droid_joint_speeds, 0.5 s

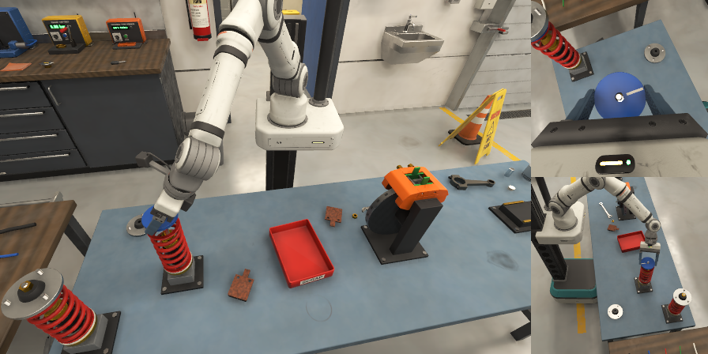R joints 22 42 89 -47 49 -74, 601 -356 1031, -6 -57 -82, -99 11 0, 81. Torso joints 583. Base. Camera 1017 -105 1528, -74 1 -67, 1 100 1

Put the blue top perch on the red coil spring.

[0.00, 0.04, 0.00, -0.03, -0.03, 0.04, 0.37, 0.000, 0.000, 0.000, 0.000]
